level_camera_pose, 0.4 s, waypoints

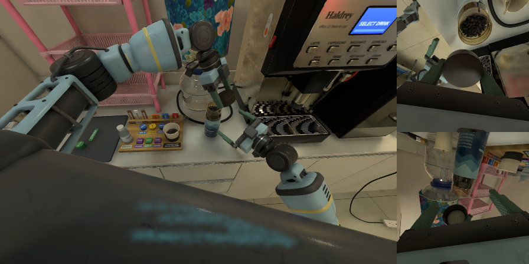R 131 374 375, -61 6 79, -70 44 -57, 110. L 98 288 423, 45 88 -12, 49 -13 86, 75. Base. Head 15 49. Camera 541, 0 75 66, 100 0 0
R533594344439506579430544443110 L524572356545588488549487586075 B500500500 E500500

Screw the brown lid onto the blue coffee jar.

R528604349445512583417505444110 L519576364505600498552499585068 E501500
